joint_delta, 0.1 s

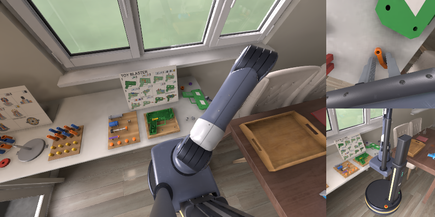R joints 50 55 97 0 27 -93, 329 -316 759, 0 -1 -100, 69 -72 1, 26. Torso joints 507. Base. Head -13 58. Camera 8 136 1519, 52 -12 -85, -23 -97 0

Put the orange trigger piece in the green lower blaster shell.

R501501500500500495476 B500500500
